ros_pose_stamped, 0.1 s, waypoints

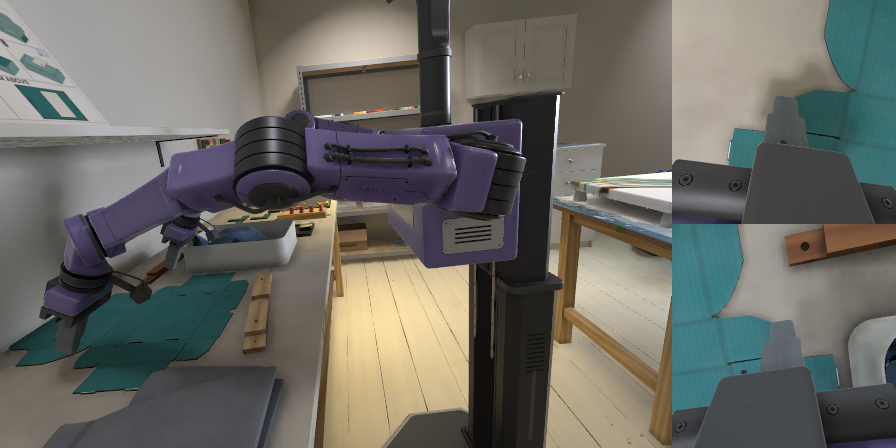R 732 -186 60, 48 -3 -88, -6 -100 0, 0. L 754 186 61, 48 -3 -88, -6 -100 0, 0. Base. Camera 294 727 363, -3 -97 -25, -99 5 -9
right_pose: {position: {x: 0.7316, y: -0.1862, z: 0.0603}, orientation: {x: 0.968, y: -0.031, z: 0.249, w: 0.006}}
right_gripper: {position: 0.0000}
left_pose: {position: {x: 0.7539, y: 0.1859, z: 0.0613}, orientation: {x: 0.968, y: -0.030, z: 0.248, w: 0.007}}
left_gripper: {position: 0.0000}
base: {forward: 0.0000, left: 0.0000, turn_left: 0.000}

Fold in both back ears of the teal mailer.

right_pose: {position: {x: 0.7316, y: -0.1862, z: 0.0253}, orientation: {x: 0.968, y: -0.031, z: 0.249, w: 0.006}}
left_pose: {position: {x: 0.7539, y: 0.1859, z: 0.0263}, orientation: {x: 0.968, y: -0.029, z: 0.248, w: 0.008}}
base: {forward: 0.0003, left: 0.0000, turn_left: 0.000}
